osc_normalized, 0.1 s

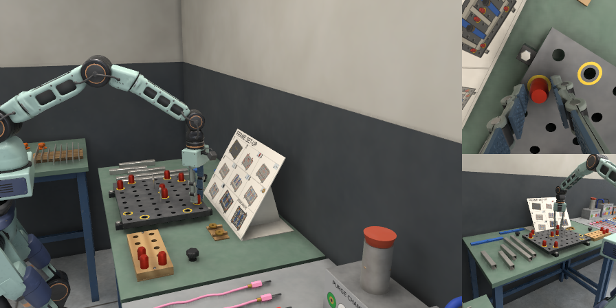R 640 -152 872, 0 0 -100, -74 -68 0, 34. Base. Camera 215 -1489 1454, 37 88 -29, 92 -39 -1

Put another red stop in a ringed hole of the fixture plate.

[0.000, 0.000, 0.037, 0.000, 0.000, 0.000, 0.50, 0.000, 0.000, 0.000]
